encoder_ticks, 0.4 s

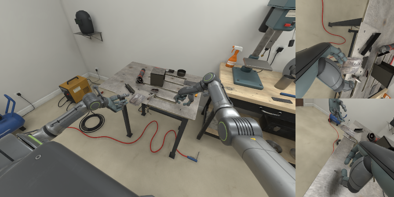R joints 67 -3 34 48 -88 -68, 741 76 941, -11 4 -99, -4 100 5, 6, tips 21 38 128, 21 74 129, 7 52 89, -12 48 79, -25 47 71. L joints -3 51 121 46 -57 161, 592 439 973, 84 -53 -11, -11 -36 93, 69, tips 18 -12 148, 28 -99 149, 7 -99 149, -12 -48 79, -26 -47 71. Torso joints 776. Head 26 42. Camera 131 41 1511, 66 33 -67, 44 -90 0
2816,2011,2432,2594,1043,1271,6,21,38,128,21,74,129,7,52,89,-12,48,79,-25,47,71,2011,2632,3426,2576,1404,3884,69,18,-12,148,28,-99,149,7,-99,149,-12,-48,79,-26,-47,71,776,2348,2527

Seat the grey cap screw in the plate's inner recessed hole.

2816,2011,2430,2594,1044,1270,6,21,38,128,21,74,129,7,52,89,-12,48,79,-25,46,71,1932,2553,3330,2716,1658,3880,69,18,-12,148,28,-99,149,7,-100,149,-12,-49,79,-25,-47,72,776,2347,2526
